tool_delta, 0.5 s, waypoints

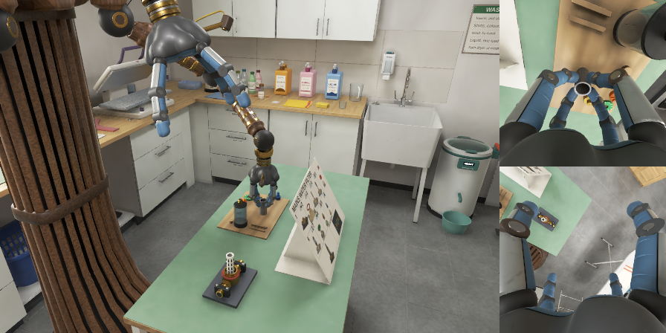R -102 200 680, 31 94 -15, -50 3 -87, 195, tips 0 -110 179, 109 0 179, 0 109 179, -109 0 179. L 55 777 1276, 0 100 0, -78 0 -63, 29, tips 0 24 180, 24 0 180, 0 -25 180, -25 0 180. Base. Camera 847, 0 43 90, 100 0 0

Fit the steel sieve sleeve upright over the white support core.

R500500500t500500500i500500500m500500500r500500500 L503504477500500501483t500488493i481500489m500519490r517500490 B500500500
